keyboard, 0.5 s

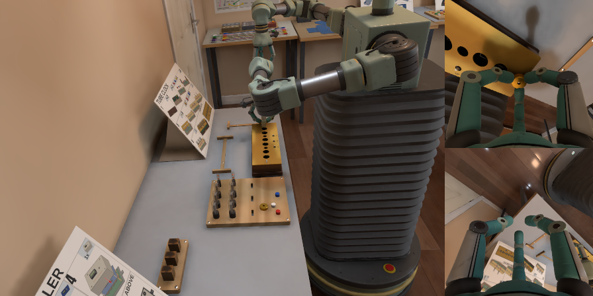R 135 533 1534, 0 100 0, 11 0 -99, 25, tips 0 -20 146, 18 10 146, -18 10 147. L 96 676 1205, 0 100 -1, -84 0 55, 20, tips 0 18 132, 16 -8 132, -15 -8 132. Base. Camera 732, -6 54 84, 99 11 0

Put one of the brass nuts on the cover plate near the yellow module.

L> f1 z5 thumb 0 8 3 index 9 -6 5 middle -8 -4 3
